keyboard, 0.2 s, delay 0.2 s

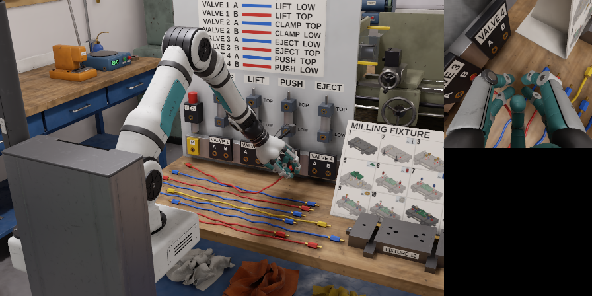R 200 710 1524, 61 79 8, -58 51 -64, 24, tips 0 -25 147, 23 -7 147, 9 12 146, 12 -17 93, -13 -4 147. Base. Camera 799, -1 38 93, 100 3 0

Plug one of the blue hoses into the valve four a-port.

> f8 s8 k1 e11 l3
